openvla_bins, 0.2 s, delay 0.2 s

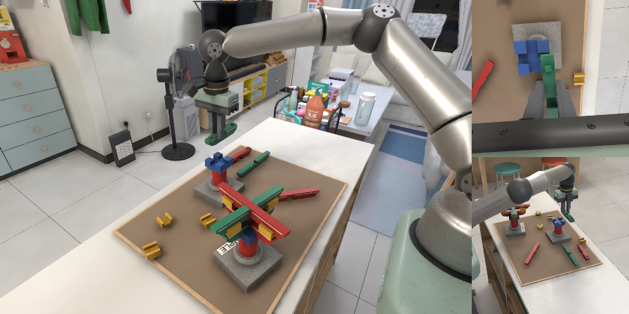R -51 -66 729, -1 85 53, -83 -31 47, 15. Camera 1283, 1 -85 -53

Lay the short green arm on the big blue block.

127 146 125 128 129 128 0
